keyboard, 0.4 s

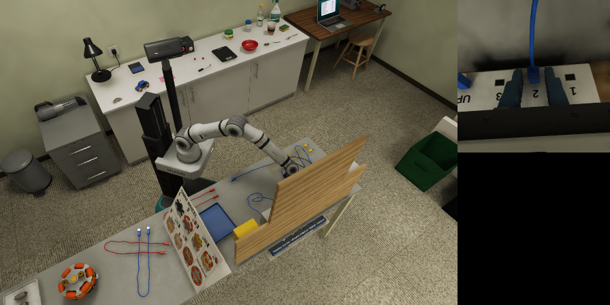R 394 1416 763, 30 82 -48, 85 0 52, 28. Base. Camera 1481, 0 78 62, 100 1 0

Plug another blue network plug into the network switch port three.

> a13 r18 w28
